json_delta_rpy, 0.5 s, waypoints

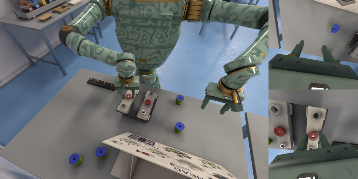R 448 -17 106, 1 0 -100, 23 -97 0, 38. L 479 360 167, 1 1 -100, -13 -99 -1, 62. Base. Camera 855 129 655, -63 -17 -76, -24 97 -3

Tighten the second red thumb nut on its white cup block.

{"right": {"position": {"x": -0.2, "y": -0.6, "z": 0.0}, "rotation": {"roll": -0.3, "pitch": 0.1, "yaw": 58.4}}, "left": {"position": {"x": 0.0, "y": 0.0, "z": 0.1}}, "base": {"forward": 0.0, "left": 0.1, "turn_left": 0.0}}
